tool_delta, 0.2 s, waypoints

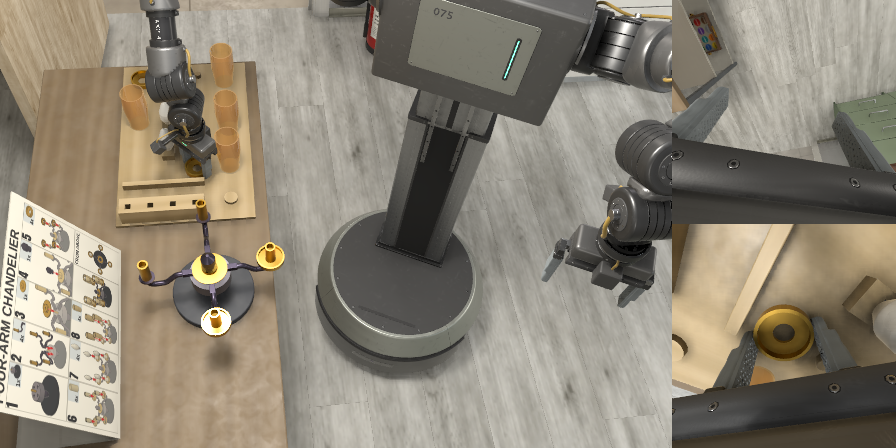R -250 1347 993, 0 100 0, -78 1 62, 57. L 448 925 479, 0 100 0, 94 0 -34, 110. Base. Camera 1369, 5 85 53, 100 -6 0

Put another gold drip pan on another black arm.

R500500475499500500492 L499500500 B500500500
